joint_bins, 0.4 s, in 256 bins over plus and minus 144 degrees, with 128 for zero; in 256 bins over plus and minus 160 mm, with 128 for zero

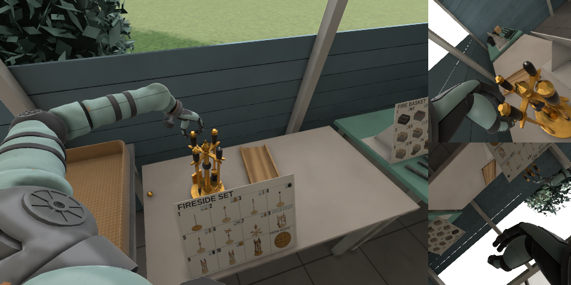R joints -15 65 4 109 -23 13 -12, 459 -437 438, 97 -26 -1, 26 96 -5, 16, tips 13 25 105, 20 54 105, 6 53 105. L joints 33 75 -39 86 105 -55 -4, 496 411 336, -1 1 -100, -88 48 2, 33, tips 13 -16 104, 20 -62 105, 5 -62 105. Torso joints 410. Base. Head 32 44. Camera 64 44 830, 61 38 -69, 53 -85 0

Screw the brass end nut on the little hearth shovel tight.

128 128 128 128 128 128 128 50 128 128 128 128 128 128 128 128 128 130 128 124 139 96 114 196 79 127 123 128 128 131 128 128 132 128 128 128 128 128 128 128
